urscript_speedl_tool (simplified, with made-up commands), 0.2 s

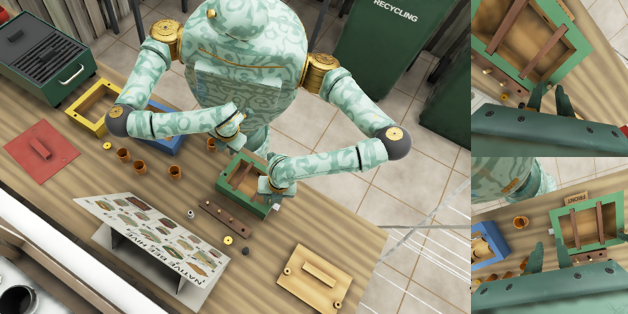R 42 993 553, 7 99 11, 82 1 -57, 25. L 187 1065 412, 0 100 -1, 100 0 -4, 24. Base. Camera 1175, 6 88 47, 100 -7 0

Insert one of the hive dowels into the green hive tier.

right: speedl(in_tool([0.000, 0.000, 0.000, 0.00, 0.00, 0.00]), a=5)
right: rq_move(198)
left: speedl(in_tool([-0.003, 0.000, -0.064, 0.00, 0.00, 0.00]), a=5)
left: rq_move(198)
set_base([0.000, 0.000, 0.00])
